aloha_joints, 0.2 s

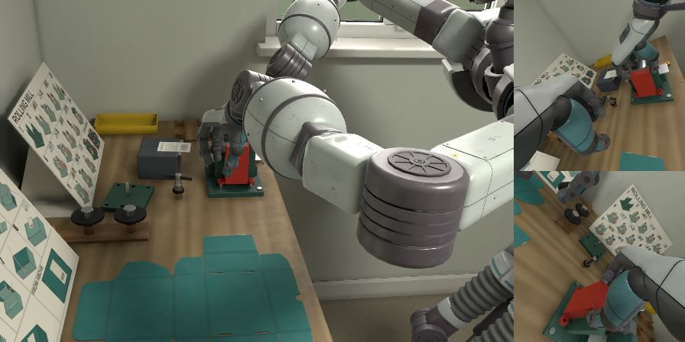R joints 137 43 -122 124 53 -67 73, 670 -129 144, 5 -24 -97, 97 25 -1, 34, tips 22 21 153, 22 94 155, 8 56 78. L joints 120 55 -96 119 72 -46 28, 679 82 202, 9 -10 -99, -70 70 -14, 36, tips 21 -30 154, 33 -86 154, 9 -86 155. Torso joints 463. Base. Camera 503 1159 758, 8 -88 -47, -99 -11 5
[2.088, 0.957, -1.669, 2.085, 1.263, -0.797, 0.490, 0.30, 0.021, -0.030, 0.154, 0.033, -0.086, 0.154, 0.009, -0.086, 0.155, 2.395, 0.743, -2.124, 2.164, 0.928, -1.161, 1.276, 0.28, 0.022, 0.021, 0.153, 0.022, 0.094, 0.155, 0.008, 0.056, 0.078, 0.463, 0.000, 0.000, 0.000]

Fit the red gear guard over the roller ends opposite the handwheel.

[2.089, 0.958, -1.668, 2.086, 1.264, -0.797, 0.489, 0.30, 0.021, -0.029, 0.153, 0.033, -0.086, 0.154, 0.009, -0.086, 0.155, 2.398, 0.737, -2.138, 2.162, 0.920, -1.152, 1.287, 0.15, 0.025, 0.054, 0.145, 0.027, 0.061, 0.146, 0.008, 0.056, 0.078, 0.462, 0.000, 0.000, 0.000]
